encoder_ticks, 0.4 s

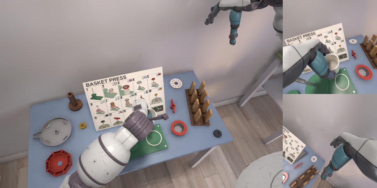R joints 106 64 -39 112 -105 102 -142, 656 -371 533, 0 0 -100, 100 0 0, 119, tips 21 -14 152, 30 130 154, 6 130 155. L joints 75 39 -54 132 40 -84 71, 593 -13 208, -4 -32 -95, -99 15 -1, 68, tips 22 -10 153, 30 -99 155, 6 -97 155. Torso joints 441. Base. Camera 248 231 1018, 48 -28 -83, -48 -88 3
3260,2778,1599,3328,850,3212,433,119,21,-14,152,30,130,154,6,130,155,2903,2488,1429,3551,2504,1088,2855,68,22,-10,153,30,-99,155,6,-97,155,441,0,0,2048

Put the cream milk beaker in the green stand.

3260,2778,1599,3328,850,3212,433,119,21,-14,152,30,130,154,6,130,155,2810,2494,1362,3558,2395,1164,2847,53,22,-24,153,30,-89,154,6,-92,154,441,0,0,2048
